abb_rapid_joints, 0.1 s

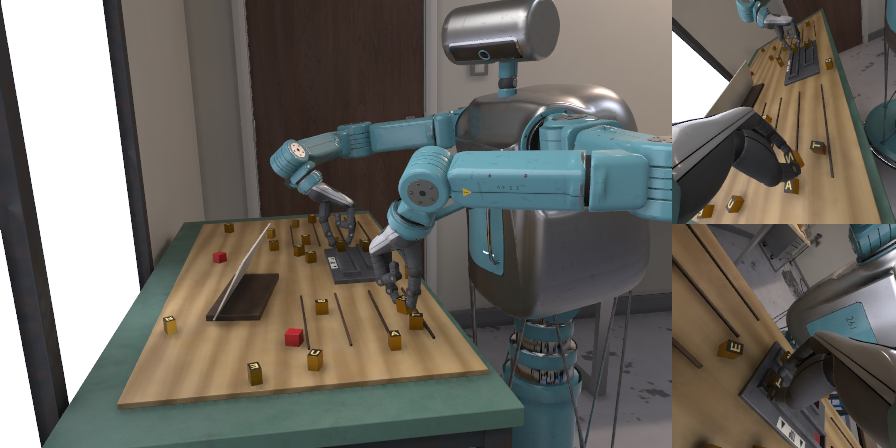R joints 95 33 -89 86 123 -100 -128, 440 -139 47, -1 24 -97, -100 1 2, 11, tips 15 29 124, 16 65 126, 6 45 63. L joints 95 88 -85 118 111 -63 -31, 402 330 77, -14 0 -99, -53 84 7, 8, tips 15 -29 124, 16 -61 125, 7 -44 63. Torso joints 226. Base. Camera 587 1141 401, -10 -97 -24, -99 12 -4
T_ROB_R: MoveAbsJ [94.9,32.7,-88.6,86.1,122.9,-99.9,-128.2], vmax, fine, tool0;
T_ROB_R: g_MoveTo 11.0;
T_ROB_R: Set_thumb [15.2,28.8,124.5];
T_ROB_R: Set_index [15.5,65.1,125.6];
T_ROB_R: Set_middle [6.3,44.6,62.9];
T_ROB_L: MoveAbsJ [95.0,87.9,-84.7,117.9,111.5,-63.3,-30.7], vmax, fine, tool0;
T_ROB_L: g_MoveTo 8.4;
T_ROB_L: Set_thumb [15.5,-29.0,124.3];
T_ROB_L: Set_index [16.0,-60.9,125.3];
T_ROB_L: Set_middle [6.6,-44.0,63.3];
Set_torso [225.8];
Set_base [0.0,0.0,0.0];

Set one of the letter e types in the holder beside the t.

T_ROB_R: MoveAbsJ [96.0,34.1,-87.7,86.8,124.2,-100.6,-126.7], vmax, fine, tool0;
T_ROB_R: g_MoveTo 17.6;
T_ROB_R: Set_thumb [15.2,22.8,124.5];
T_ROB_R: Set_index [15.5,70.1,125.6];
T_ROB_R: Set_middle [6.3,44.6,64.9];
T_ROB_L: MoveAbsJ [99.6,74.5,-87.9,115.9,107.3,-67.7,-11.0], vmax, fine, tool0;
T_ROB_L: g_MoveTo 0.0;
T_ROB_L: Set_thumb [17.1,-41.1,120.8];
T_ROB_L: Set_index [17.6,-49.7,121.6];
T_ROB_L: Set_middle [6.5,-44.0,63.2];
Set_torso [226.8];
Set_base [0.0,-0.1,0.0];
